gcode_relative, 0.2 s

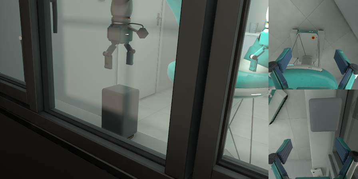R 375 -578 228, 0 0 -100, 70 -72 0, 96. L 433 -72 234, 0 0 -100, 0 -100 0, 96. Camera 1176 -646 393, -95 14 -29, 14 99 5

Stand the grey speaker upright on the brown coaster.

M2
